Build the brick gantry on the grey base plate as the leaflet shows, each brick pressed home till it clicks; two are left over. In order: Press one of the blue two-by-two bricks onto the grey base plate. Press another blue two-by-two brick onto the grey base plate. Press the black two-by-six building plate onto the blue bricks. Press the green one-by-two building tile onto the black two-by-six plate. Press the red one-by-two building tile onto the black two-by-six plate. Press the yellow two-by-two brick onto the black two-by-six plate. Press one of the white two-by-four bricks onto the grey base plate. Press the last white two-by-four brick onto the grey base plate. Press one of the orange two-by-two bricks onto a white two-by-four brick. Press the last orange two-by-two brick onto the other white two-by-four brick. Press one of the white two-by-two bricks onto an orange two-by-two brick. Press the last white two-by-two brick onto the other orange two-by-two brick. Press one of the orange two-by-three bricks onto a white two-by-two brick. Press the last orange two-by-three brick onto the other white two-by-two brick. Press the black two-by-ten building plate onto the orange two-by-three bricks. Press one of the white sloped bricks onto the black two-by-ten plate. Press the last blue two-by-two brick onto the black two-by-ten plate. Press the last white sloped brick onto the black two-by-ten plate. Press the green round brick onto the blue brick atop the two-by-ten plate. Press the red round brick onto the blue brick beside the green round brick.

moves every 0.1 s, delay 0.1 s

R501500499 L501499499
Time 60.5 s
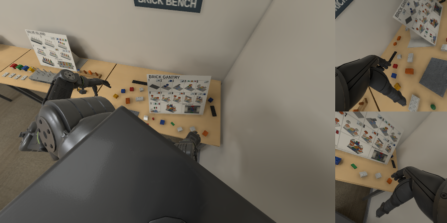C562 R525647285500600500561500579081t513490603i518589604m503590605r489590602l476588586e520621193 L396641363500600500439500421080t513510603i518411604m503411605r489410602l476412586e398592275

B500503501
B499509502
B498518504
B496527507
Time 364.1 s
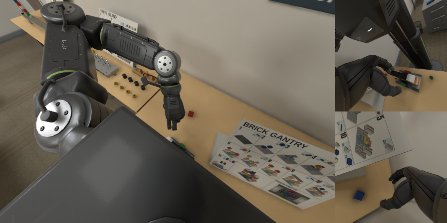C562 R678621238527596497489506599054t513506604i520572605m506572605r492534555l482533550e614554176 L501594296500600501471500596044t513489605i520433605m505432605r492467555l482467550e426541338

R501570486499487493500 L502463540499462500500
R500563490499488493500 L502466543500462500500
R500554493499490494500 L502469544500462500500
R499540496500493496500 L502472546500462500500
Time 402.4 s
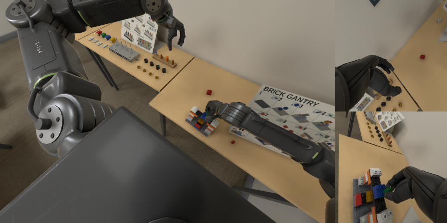C562 R551628316500600502495498600008t511526605i520546606m505547606r492536547l482535543e606575239 L507572371500600500426500432044t513489605i520433605m505432605r492467555l482467550e418537332

R500501500
hold
R502501500
R502501499
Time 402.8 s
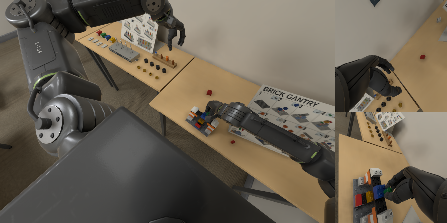C562 R551628317500600502495498600008t511526604i520546606m505547606r492536547l482535543e606575240 L507572371500600500426500432044t513489605i520433605m505432605r492467555l482467550e418537332

R501500497
R500501497
R500502498
R500505499
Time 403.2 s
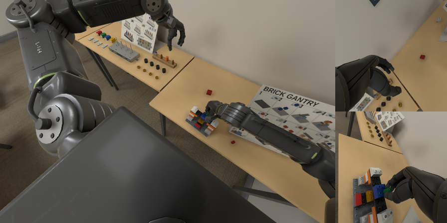C562 R551628317500600502495498600008t511526604i520546606m505547606r492536547l482535543e606575239 L507572371500600500426500432044t513489605i520433605m505432605r492467555l482467550e418537332

R500507499
R500507499
hold
hold
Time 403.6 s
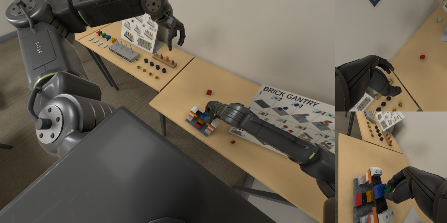C562 R551629317500600502495498600007t511526604i520545606m504547605r492536547l482535543e606576240 L507572371500600500426500432044t513489605i520433605m505432605r492467555l482467550e419537332

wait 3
R500504498
hold
hold
R500502498t501509497i499496498m500496498
R500500498t500499500i500499500m500499500
Ri500501500m500501500
Rt500498500i500501500m500501500
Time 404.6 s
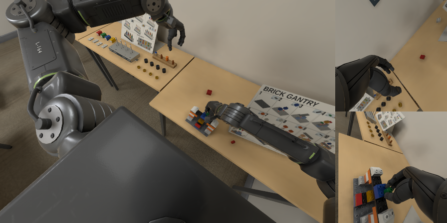C562 R551629317500600502495498600011t511524605i520547606m504548606r492536547l482535543e606576239 L507573371500600500426500432044t513489605i520433605m505432605r492467555l482467550e418537332

R500498498t500498500i500502500m500502500
R501494498500499500500t500498500i500503500m500503500
R503485497500497500500t501493500i500512499m500511499r500500501l500499502
R507478493500494500500t501489500i500516499m500515499r500498505
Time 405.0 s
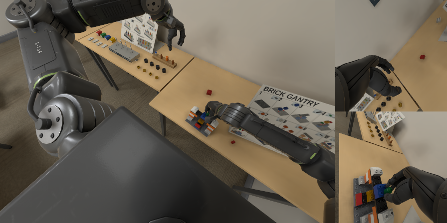C562 R551627316500600502494498600022t511520605i520554605m504555605r492536548l482535544e607575239 L507572371500600500426500432044t513489605i520433605m505432605r492467555l482467550e418537332

R520477483500486500500r500499504l501498505e520473478
R535481471499478500500t501496500i500508500m501507500l500499503
R548488461499471500500r500500502l500500503
R553495456499468500500l500500501
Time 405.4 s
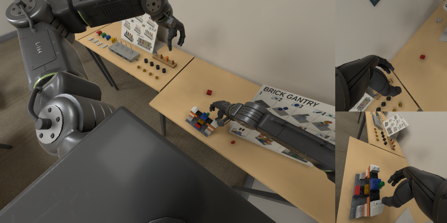C562 R560622309500600501474499597038t512514605i520565605m505565605r492535552l482533547e614566228 L507573371500600500426500432044t513489605i520433605m505432605r492467555l482467550e418537332

R555503455500467500500r500500502l500500501
R555510456500468500500r500500502l500500501
R553518458500468501500
R549527461500468501500
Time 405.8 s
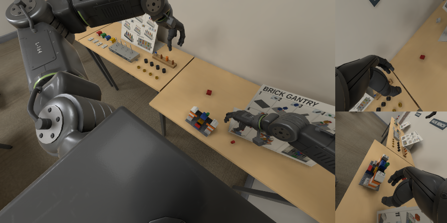C562 R580625294500600500437500578038t512514605i520565605m505565605r492534554l481533549e619559211 L507573371500600500426500432044t513489605i520433605m505432605r492467555l482467550e418538332

R540541468500468500500r500500501l501500501
R529552476500471500500
R517555485500479500500r500499501
R508550492l500499501e493525513
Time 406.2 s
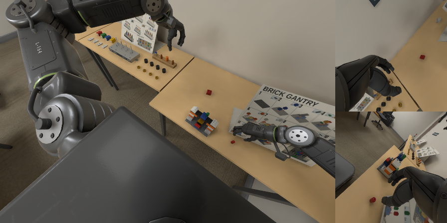C562 R589641286499600500417499556038t512514605i520565605m505565605r492534555l482533550e618567208 L507573371500600500426500432044t513489605i520433605m505432605r492467555l482467550e418537332

R502538496e495517511
R500526498
R500514498500500499500
hold
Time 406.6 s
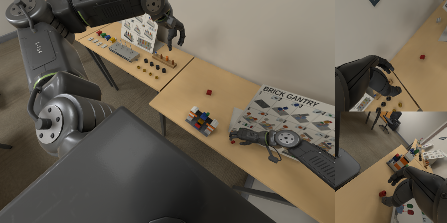C562 R589649286500600500416500554038t512514605i520565605m505565605r492533556l482532551e616571210 L507572371500600500426500432044t513489605i520433605m505432605r492467555l482467550e418537332

R500502499
hold
hold
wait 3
R499499500
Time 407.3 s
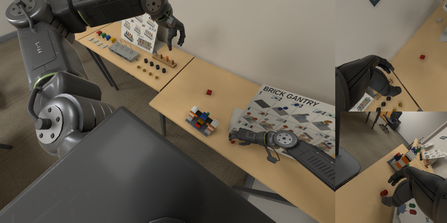C562 R589650286500600500416500554038t512514605i520565605m505565605r492533556l482532551e616571210 L507572371500600500426500432044t513489605i520433605m505432605r492467555l482467550e418537332

hold
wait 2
R500505501t500503500i500498500m500498500
R501510503t500505500i500495500m500496500
R501514502t500505500m500496500
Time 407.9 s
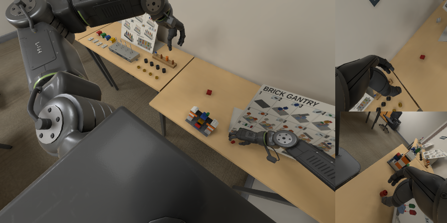C562 R589651287500600500416500554034t512516605i520563605m505563605r492533556l482532551e616572211 L507572371500600500426500432044t513489605i520433605m505432605r492467555l482467550e418537332

R501513501t500505500i500495500m500496500
R500510499t500504500i500495500m500496500
R500506499t500504500i500495500m500496500
R499503499t500505500i500495500m500496500
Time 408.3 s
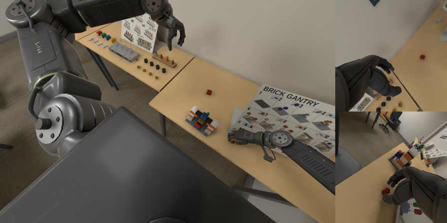C562 R590655287500600500416500554025t513521605i520557605m505559605r492533556l482532551e615574212 L507572371500600500426500432044t513489605i520433605m505432605r492467555l482467550e418537332

Rt500505500i500495500m500496500
Rt500504500i500495500m500496500
Rt500505500i500495500m500496500
Rt500505500i500495500m500496500
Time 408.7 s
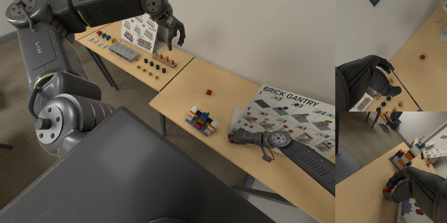C562 R589656287500600500416500554014t513526605i520551605m505553605r492533556l482532551e615575213 L507572371500600500426500432044t513489605i520433605m505432605r492467555l482467550e418537332

Rt500501500i500498500m500496500
Ri500500499m500496500
Ri500500499m500495500
Rt500503499i500498499m500499500
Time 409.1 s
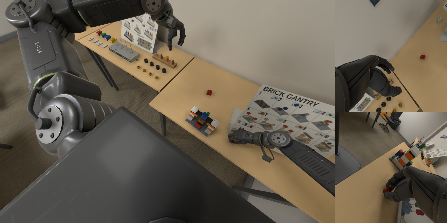C562 R589656287500600500416500554012t512526605i520551605m505549605r492533556l482532551e615575213 L507572371500600500426500432044t513489605i520433605m505432605r492467555l482467550e418537332

Rt501510497i499495499m500498499r500500499l500500499
Rt501515496i499493499m500497498r500500497l501500498
Rt501514496m499496498
R500494499500501500500i499493498m499495497l501501498
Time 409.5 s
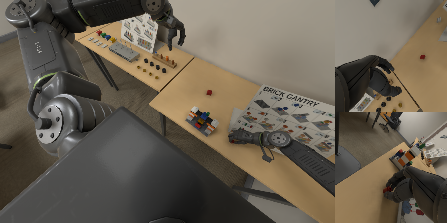C562 R589656287500600500416500554009t512528604i520550606m506550605r492533554l482532549e615575213 L507572371500600500426500432044t513489605i520433605m505432605r492467555l482467550e418537332

R500483499500503500500t501511496i498493497r500500498l501500498
R498468501500507500500r500500498
R494453503500514500500t502511496r500500498l500500498e509472488
R487444507500520500500t502513496i498492497r500500498l500500498e510465488
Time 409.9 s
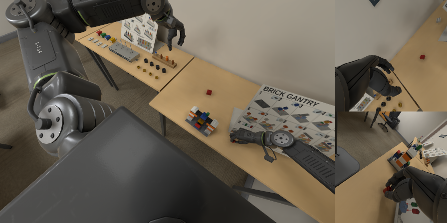C562 R589649287500600500419500558008t512529604i520550605m505549604r492533552l483533547e617570210 L507572371500600500426500432044t513489605i520433605m505432605r492467555l482467550e418537332

R478441512500524500500t502514495i498491497m500495498r500500498
R469444518500525500500t502516495i498490497m500494498r500500498l500500498
R461450524500526501500r500501498
R453458529501526501500i498490496m500494497
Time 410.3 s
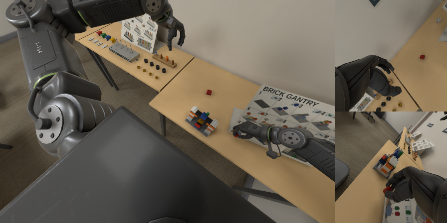C562 R581629293501600499439501579008t512529604i520550606m504549605r492533549l482533544e619559210 L507573371500600500426500432044t513489605i520433605m505432605r492467555l482467550e418537332

R448466531501526501500l500501499
R445474533501526501500
R444481535501527501500r500501499
R444489535501527501500
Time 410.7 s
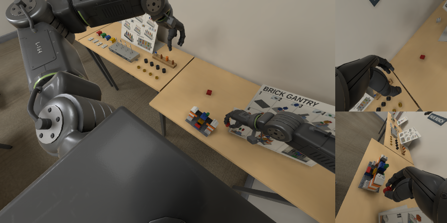C562 R566621302501600499461501592007t512529604i520550605m504549605r492534548l482534544e617560224 L507573371500600500426500432044t513489605i520433605m505432605r492467555l482467550e418537332

R445497534501526500500
R452505529501522500500e470523554
R464512521501517500500r499501499l500501499e473520541
R478515512501512500500
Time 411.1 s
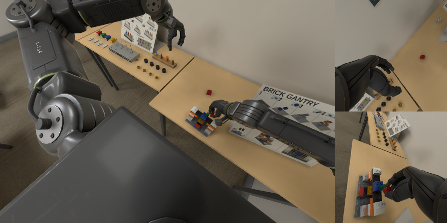C562 R548620314501600499489501599007t512529604i520550605m504549605r492535547l482534543e608567241 L507573371500600500426500432044t513489605i520433605m505432605r492467555l482467550e418537332

R489515505
R497512501
R500508499
hold
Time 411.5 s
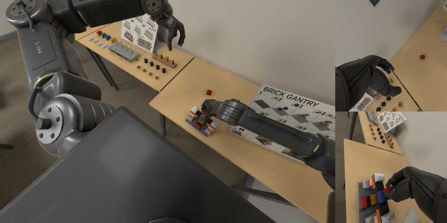C562 R545625315501600500495500600007t512529604i520550605m504549605r491536547l482535543e605570244 L507573371500600500426500432044t513489605i520433605m505432605r492467555l482467550e418537332

hold
hold
R500500498
hold
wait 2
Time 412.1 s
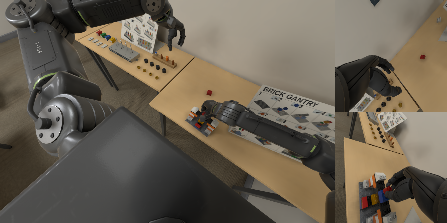C562 R545625315501600500495500600007t512529604i520550605m504549605r491536547l482535543e605571244 L507573371500600500426500432044t513489605i520433605m505432605r492467555l482467550e418537332

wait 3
Ri498489496m500494498
hold
hold
R502503498501500503500
R504505498503500506500
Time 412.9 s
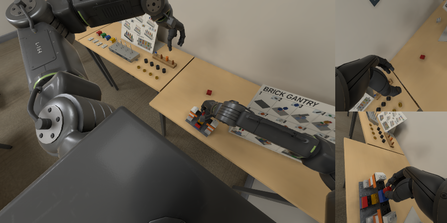C562 R545626315500600500495500600007t512529604i521549605m504549605r491536547l482535543e605571244 L507573371500600500426500432044t513489605i520433605m505432605r492467555l482467550e418537332

R504505498
hold
R501501499
hold
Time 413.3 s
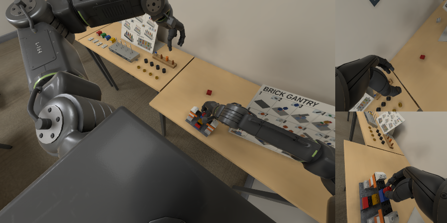C562 R546627315495600502495498600007t512529604i521549605m504549605r491536547l482535543e606573241 L507573371500600500426500432044t513489605i520433605m505432605r492467555l482467550e418537332

hold
hold
hold
R500500499
R499501500
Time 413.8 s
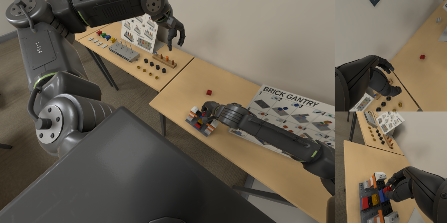C562 R546627315495600502495498600007t512529604i521549605m504549605r491536547l482535543e606573241 L507573371500600500426500432044t513489605i520433605m505432605r492467555l482467550e418537332

R499502499
R499502499
Rt503515495i497488495
R500501500
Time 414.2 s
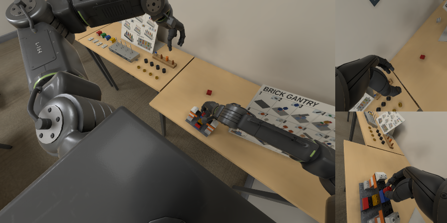C562 R546628315495600502495497600007t512529604i520549605m504549605r491536547l482535543e606573241 L507573371500600500426500432044t513489605i520433605m505432605r492467555l482467550e418537332

R501501500
hold
R502501499
R502502498
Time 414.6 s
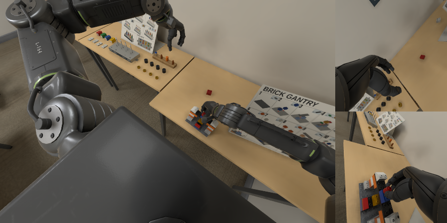C562 R546628316495600502495497600007t512529605i520549605m504548605r491536547l482535543e606573242 L507573371500600500426500432044t513489605i520433605m505432605r492467555l482467550e419537332

R501502498
R500503498
R500506498
R500509498
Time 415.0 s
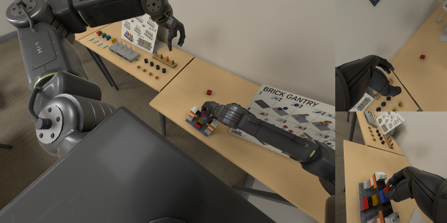C562 R546628316495600503495497600007t512529605i520549605m504548605r491536547l482535543e606573242 L507573371500600500426500432044t513489605i520433605m505432605r492467555l482467550e419537332

R501509498
R501508498
hold
hold
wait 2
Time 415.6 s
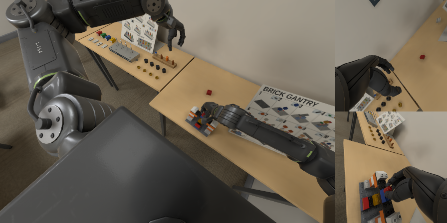C562 R546629316495600503495497600008t512528605i520549605m504548605r491536547l482535543e606574241 L507573371500600500426500432044t513489605i520433605m505432605r492467555l482467550e419537332

hold
R500502499t501508498i499494498m500498499
R500500499t499500500i500499500m500499500
Rt500499500i500501500m500501500
Rt500499500i500502500m500502500
R500498498t500498500i500502500m500503500
R500494498t500498500i500503500m500504500
R500484498t501492499i500508500m500509500r500500502l500499503
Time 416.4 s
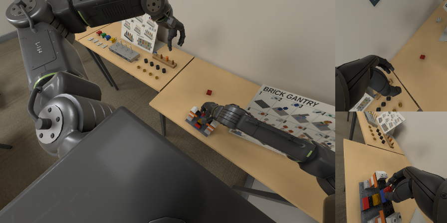C562 R546629316495600502495498600014t511525605i521552605m504551605r491536547l482535543e606574241 L507573371500600500426500432044t513489605i520433605m505432605r492467555l482467550e418537332

R500473498t501488499i499513500m500514500r500499503e504483504
R500458496t501484499i499517500m501517500r500498506l501498505e507475503
R499446492t501483500i500518500m501518500r500499503l500500503e508468503
R497440484i500512500l500500503e510465499
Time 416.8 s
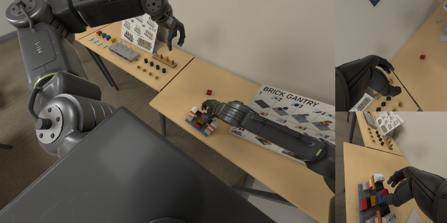C562 R546620315495600502495497600041t512513604i520566605m505566605r491534551l482533547e608567242 L507573371500600500426500432044t513489605i520433605m505432605r492467555l482467550e418537332

R494440474r500500502l500500501
R491447461l501500501e511464491
R488458451t500499500l501500501e512457488
R488477449r500500502e509457489
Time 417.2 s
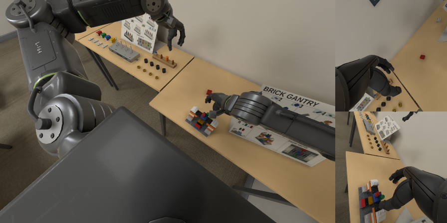C562 R543600305495600503495497600060t513503604i520575605m505576605r491534553l482533549e611555239 L507572371500600500426500432044t513489605i520433605m505432605r492467555l482467550e418537332

R489494453l500500501e506464491
R492506466e504481494
R495511479r500500501e501493498
R498509489e499500500
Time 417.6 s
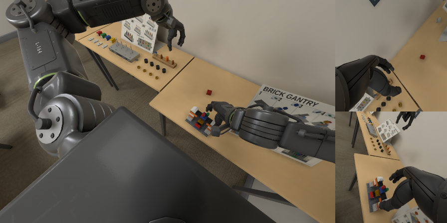C562 R540599293496600503495497600060t513503604i520575605m505576605r491534555l482533550e613547237 L507573371500600500426500432044t513489605i520433605m505432605r492467555l482467550e418538332

Re499503500
hold
hold
hold
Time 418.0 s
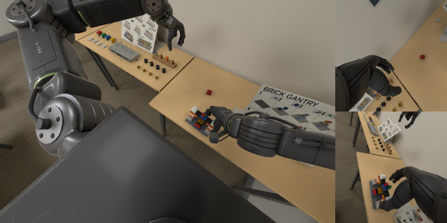C562 R540601292495600502495498600060t513503604i520575605m505576605r491534555l482533550e613548237 L507573371500600500426500432044t513489605i520433605m505432605r492467555l482467550e418537332

hold
hold
hold
hold
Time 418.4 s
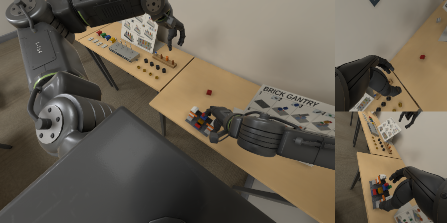C562 R540601292495600502495498600060t513503604i520575605m505576605r491534555l482533550e613548237 L507573371500600500426500432044t513489605i520433605m505432605r492467555l482467550e418537332

hold
hold
hold
hold
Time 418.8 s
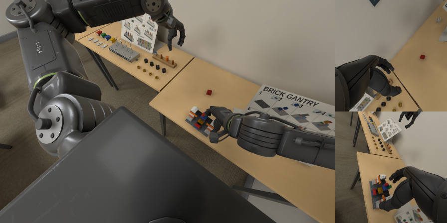C562 R540601292495600502495498600060t513503604i520575605m505576605r491534555l482533550e613548237 L507573371500600500426500432044t513489605i520433605m505432605r492467555l482467550e418537332

done
